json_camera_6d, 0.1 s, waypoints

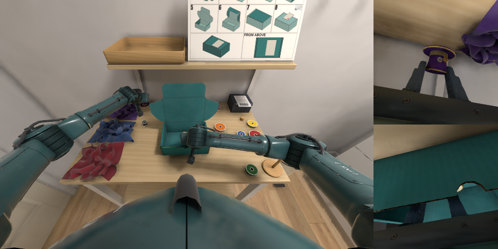R 28 69 609, -2 12 99, -100 4 -3, 37. L -259 -150 749, -2 -11 99, -100 2 -2, 37. Base. Head 0 46. Camera 528, 0 -70 -72
{"right": {"position": [0.028, 0.069, 0.609], "rotation": [0.041, 0.992, -0.122, -0.999, 0.038, -0.029], "gripper": 0.037}, "left": {"position": [-0.259, -0.150, 0.749], "rotation": [0.019, 0.994, 0.109, -1.000, 0.022, -0.023], "gripper": 0.037}, "base": [0.000, 0.000, 0.000], "head": [-0.001, 0.799]}

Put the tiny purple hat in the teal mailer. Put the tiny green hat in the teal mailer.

{"right": {"position": [0.029, 0.070, 0.612], "rotation": [0.042, 0.992, -0.122, -0.999, 0.038, -0.030], "gripper": 0.034}, "left": {"position": [-0.260, -0.149, 0.750], "rotation": [0.019, 0.994, 0.108, -0.999, 0.022, -0.023], "gripper": 0.034}, "base": [0.000, 0.000, 0.000], "head": [-0.002, 0.799]}
